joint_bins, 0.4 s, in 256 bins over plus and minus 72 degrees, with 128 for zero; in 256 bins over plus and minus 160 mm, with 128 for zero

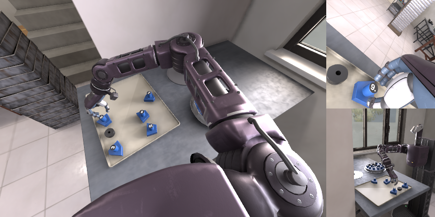R joints 95 10 -104 89 112 -44 -28, 438 145 96, -1 -1 -100, -12 99 -1, 29, tips 13 18 105, 20 60 105, 6 60 105, -8 34 56, -17 33 50. Torso joints 621. Base. Head -20 57. Camera 117 -24 509, 51 -18 -84, -34 -94 0

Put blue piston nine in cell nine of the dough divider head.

125 123 128 123 126 129 127 93 128 128 128 128 128 128 128 128 128 128 128 128 128 128 128 128 128 128 128 128 128
